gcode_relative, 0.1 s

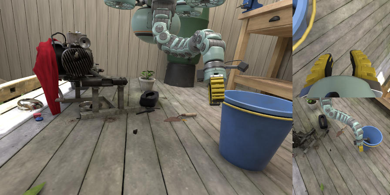R 710 123 274, 49 0 -87, 80 -39 45, 43. Camera 1155 -158 403, -95 12 -29, 9 99 9

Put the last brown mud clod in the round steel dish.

G91 G1 X-9.0 Y-12.0 Z-9.8 A-2.5 B2.1 C2.5 S41.8
